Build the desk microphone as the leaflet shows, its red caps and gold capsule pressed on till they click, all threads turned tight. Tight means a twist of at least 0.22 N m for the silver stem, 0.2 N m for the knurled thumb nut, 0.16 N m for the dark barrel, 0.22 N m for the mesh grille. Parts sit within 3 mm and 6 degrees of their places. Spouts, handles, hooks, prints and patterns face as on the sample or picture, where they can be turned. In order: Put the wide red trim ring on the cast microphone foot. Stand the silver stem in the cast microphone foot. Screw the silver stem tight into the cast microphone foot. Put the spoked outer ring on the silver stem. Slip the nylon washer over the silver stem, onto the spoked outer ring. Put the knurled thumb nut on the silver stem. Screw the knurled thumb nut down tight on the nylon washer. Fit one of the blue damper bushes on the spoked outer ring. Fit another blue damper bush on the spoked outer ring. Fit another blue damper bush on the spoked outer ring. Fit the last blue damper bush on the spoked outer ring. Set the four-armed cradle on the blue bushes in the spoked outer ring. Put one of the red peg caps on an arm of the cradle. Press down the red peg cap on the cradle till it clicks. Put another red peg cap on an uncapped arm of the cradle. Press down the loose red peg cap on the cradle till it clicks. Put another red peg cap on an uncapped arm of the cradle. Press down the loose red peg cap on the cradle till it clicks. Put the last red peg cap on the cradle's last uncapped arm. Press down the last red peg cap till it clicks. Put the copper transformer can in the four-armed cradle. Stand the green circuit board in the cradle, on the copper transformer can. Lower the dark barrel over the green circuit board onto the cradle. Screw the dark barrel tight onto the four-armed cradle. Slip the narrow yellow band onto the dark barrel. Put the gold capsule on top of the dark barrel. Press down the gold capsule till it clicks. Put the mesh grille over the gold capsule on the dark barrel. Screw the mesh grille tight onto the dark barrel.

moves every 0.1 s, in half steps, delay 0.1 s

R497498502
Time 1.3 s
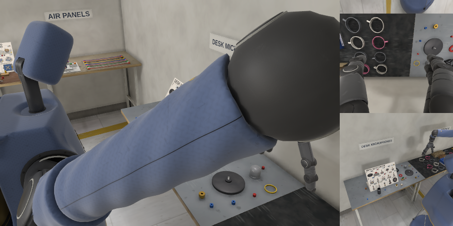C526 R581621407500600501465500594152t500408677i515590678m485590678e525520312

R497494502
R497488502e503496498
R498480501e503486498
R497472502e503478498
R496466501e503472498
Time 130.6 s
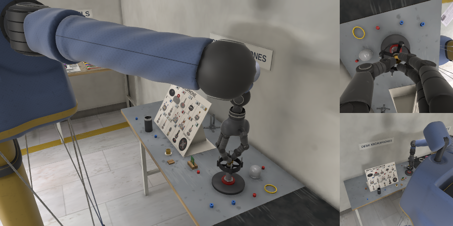C526 R558662473496600500400496496001t500488675i515513678m485512675e524540379

R497512497499602497500e492510486
R497512497499602497500
R497512497498602499500
R497512497500602500500
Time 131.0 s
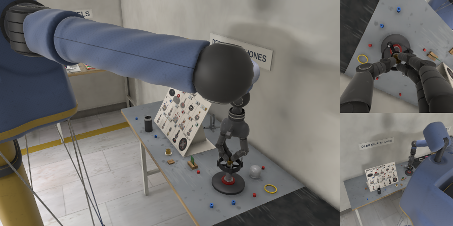C526 R558662473498600502423497563001t500488675i515512678m485511675e522541376

R497512497500602500500
R495512496498602499500e496506494
R494512498498602499500
R494512498498602499500
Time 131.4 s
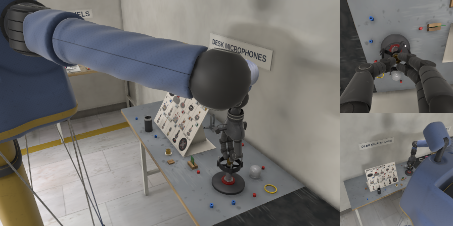C526 R558662472500600504484496599001t500488675i515512678m485511675e521542374

R493512497500600500500
R493512497500598500500
R492512499499598502500e502506505
R492512499499598502500
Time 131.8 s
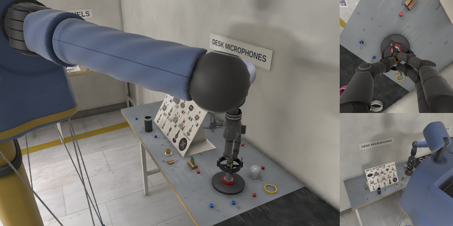C526 R557662473504600503552495585001t500488675i515512677m485510675e520544373

R491512501499598502500
R491512501500596500500
R491512501500590500500
R493512502502578501500
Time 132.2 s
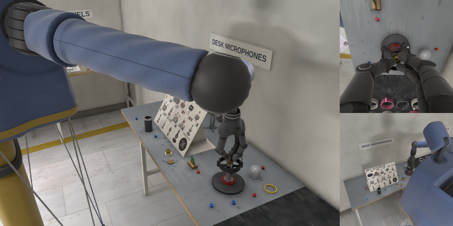C526 R557662473505600501594495533001t500488675i515512677m485510675e521545375

R493512502501546503500
hold
hold
R493500502500498500500
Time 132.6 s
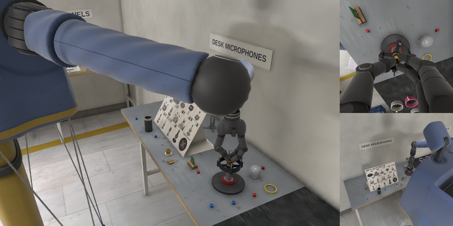C526 R557662473505600500600495498001t500488675i515512678m485511675e521546376

R494488500500490500500t500499500i500499499m500501502e499492497
R496486500501462503500t500496501i500501500m500504502e496490492
R496486499501434503500t500494502i500504501m500506502e495488490
R497492497500416500500t500494501i500505501e495490490
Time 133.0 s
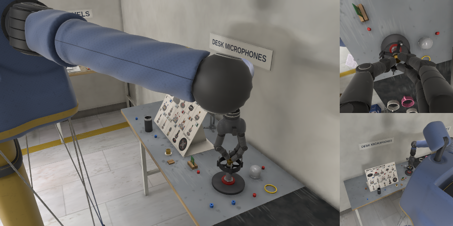C526 R557661473504600500599496511002t500487675i515512677m485512677e521545375

R499496497500406500500t500496501
R499498497500402500500
R499498497500402500500
R501496498500404500500
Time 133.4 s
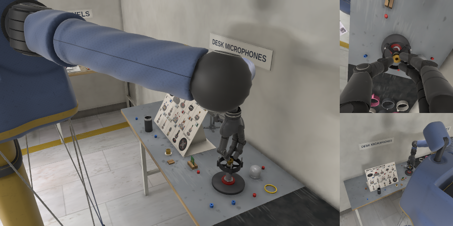C526 R557660472503600502572496569012t500482676i515516678m485516678e520543374

R500496500500404500500e501494503
R499496502500402500500
R499498502500402500500
R500498500500402500500
